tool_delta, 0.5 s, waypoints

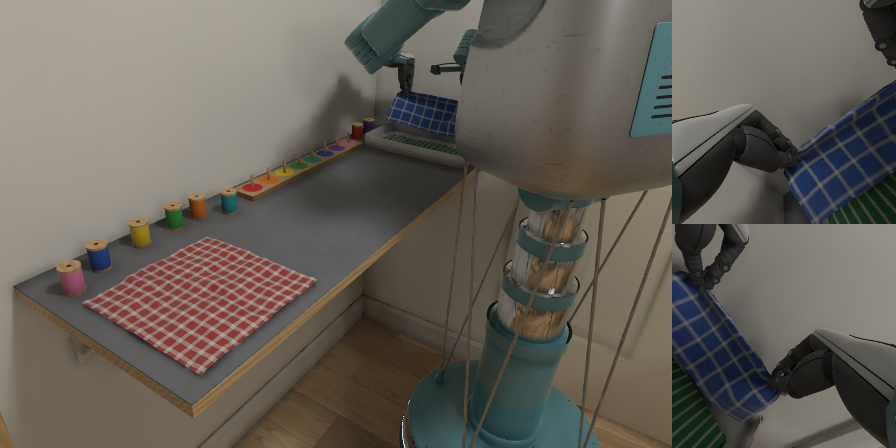R 370 316 1331, 19 94 28, 30 -33 89, 0, tips 15 38 125, 21 51 126, 4 50 127. L 212 316 1436, 19 94 28, -47 34 -81, 0, tips 14 -39 125, 22 -50 125, 6 -50 125. Base. Camera 461, 1 47 88, 100 -3 0

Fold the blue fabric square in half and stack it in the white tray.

R500499499500500499500t504539479i497476487m501485491 L500500500499500498500t507460478i496526487m499512493 B500500500
